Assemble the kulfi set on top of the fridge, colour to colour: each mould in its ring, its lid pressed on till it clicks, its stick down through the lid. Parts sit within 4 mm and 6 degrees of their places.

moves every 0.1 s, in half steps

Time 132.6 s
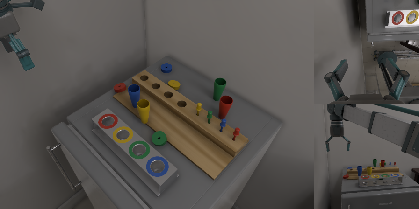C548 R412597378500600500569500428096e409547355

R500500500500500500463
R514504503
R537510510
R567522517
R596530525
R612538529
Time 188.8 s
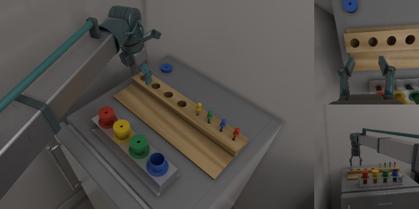C548 R489639412514598513568500427064e470585382

R571524621510498489500
R570526619510498489500
R570528619510498489500
R567536614508498490500
R564544606509500492500
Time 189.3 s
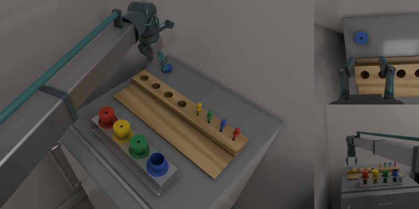C548 R502644434520596519569500427064e481591402

R550552584509500492500
R536552558507500493500
R519540531
hold
hold
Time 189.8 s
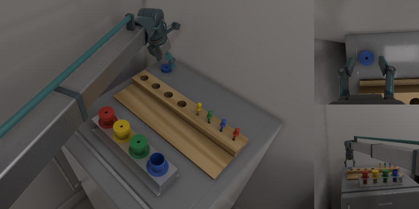C548 R510654448525594523569500428064e486600412

hold
hold
R501512502
R504524502
R505534504
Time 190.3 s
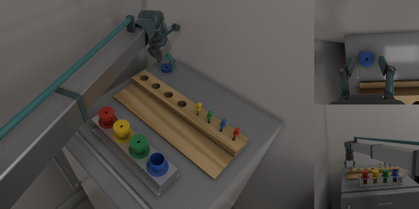C548 R511656448525594524569500428064e486601412

R505534504
R504524502
hold
hold
R500500500500498500468
hold
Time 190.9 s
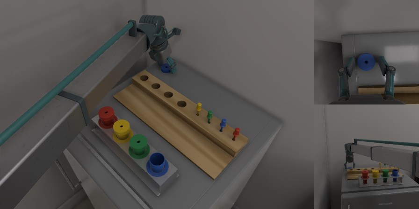C548 R511660448525594524569500428064e486605412

hold
hold
hold
hold
hold
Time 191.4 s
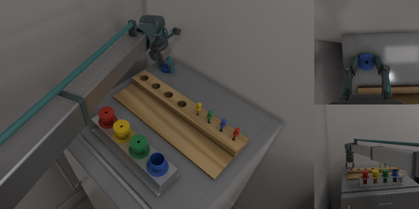C548 R511659448524594524570500428046e487605412

hold
R499474494
R498448482
R496428448
R493426413
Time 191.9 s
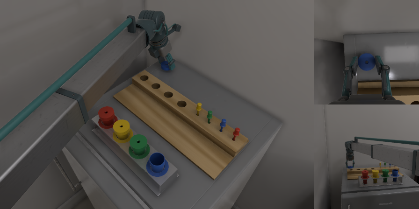C548 R511653446525594524570500428046e486599410

R491438383
R489452365
R487464359
R488470356
R488470356
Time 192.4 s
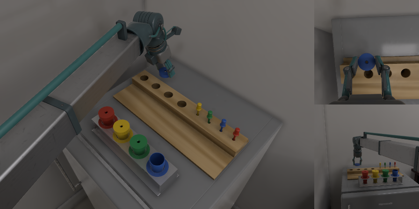C548 R508643420524594524570500428046e483590385

R489472354
R488472356
R488472356
R488472356
R487472355
